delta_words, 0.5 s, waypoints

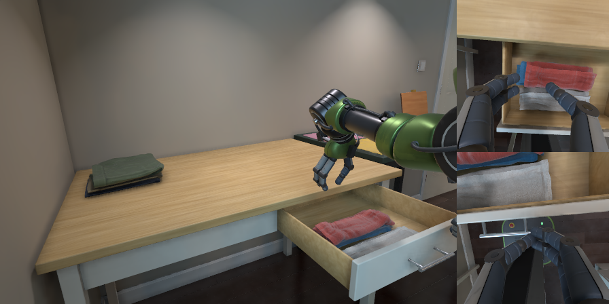R 559 385 565, -17 96 21, 91 7 40, 0, tips 0 -4 144, 12 5 146, -12 4 146. L 284 289 690, -9 97 23, 92 0 38, 41, tips 0 30 146, 12 -29 147, -12 -29 147. Base. Camera 1184, -1 26 97, 100 5 0

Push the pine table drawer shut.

R left 1 down 31 away 2 tipaway 2 tipleft 1t500501500i500500500m500500500 L up 2 near 1 close 1t500500500i500499500m500500500 B500500500
